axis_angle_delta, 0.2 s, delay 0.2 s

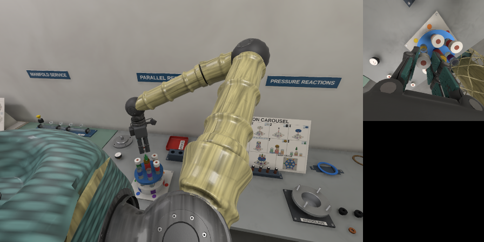R 599 -5 224, 0 0 -100, -94 -35 0, 27. Base. Camera -48 -234 789, 84 4 -54, 3 -100 -4

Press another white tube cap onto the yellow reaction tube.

position: 0.0 0.0 -4.0; gripper: 1.5
